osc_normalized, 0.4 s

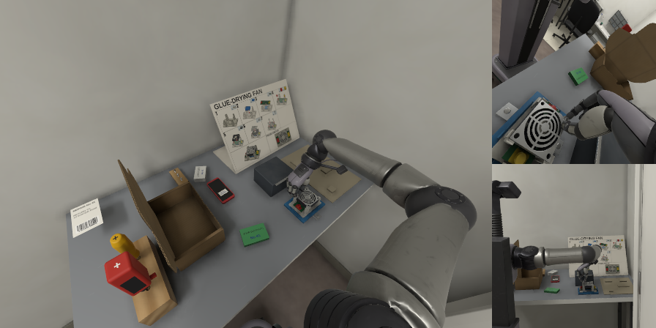R 391 -380 66, -5 -9 -99, -4 99 -9, 0, tips 12 30 104, 14 48 105, 5 36 62, -8 34 55. Base. Head -27 44. Camera 123 -40 593, 64 -33 -70, -46 -89 0

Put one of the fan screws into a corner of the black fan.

[-0.003, -0.003, 0.002, 0.000, 0.000, 0.000, 0.89, -0.001, -0.037, 0.006, -0.001, 0.031, 0.002, 0.000, 0.000, 0.000, 0.000, 0.000, 0.000, 0.000, 0.000, 0.000, 0.000, 0.000]
